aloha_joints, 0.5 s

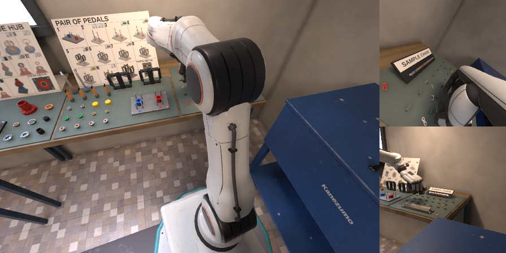R joints -1 16 90 -69 93 78, 630 -148 37, 5 -4 -100, -4 -100 4, 13, tips 24 42 154, 25 91 157, 9 62 105, -14 58 93, -30 56 84. Torso joints 251. Base. Camera 12 110 510, 59 -21 -78, -36 -93 -1
[-0.022, 0.277, 1.573, -1.205, 1.619, 1.356, 0.09, 0.024, 0.042, 0.154, 0.025, 0.091, 0.157, 0.009, 0.062, 0.105, -0.014, 0.058, 0.093, -0.030, 0.056, 0.084, 0.251, 0.000, 0.000, 0.000]

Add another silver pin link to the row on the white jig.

[-0.027, 0.336, 1.518, -1.222, 1.691, 1.395, 0.09, 0.025, 0.042, 0.154, 0.025, 0.090, 0.156, 0.009, 0.062, 0.105, -0.014, 0.058, 0.093, -0.030, 0.055, 0.084, 0.251, 0.000, 0.000, 0.000]
